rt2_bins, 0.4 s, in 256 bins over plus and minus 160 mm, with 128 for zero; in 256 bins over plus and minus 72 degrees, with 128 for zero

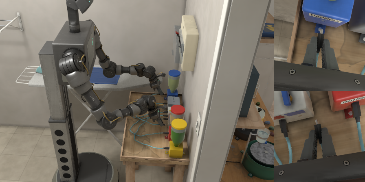R 589 -118 55, 47 -3 -88, -5 -100 0, 11. L 607 248 54, 47 -2 -88, -5 -100 0, 11. Base. Camera 421 -1563 1298, 0 83 -56, 100 1 2

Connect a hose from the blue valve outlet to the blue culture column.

0 129 131 127 128 128 128 255 130 128 127 128 128 128 255 128 128 128
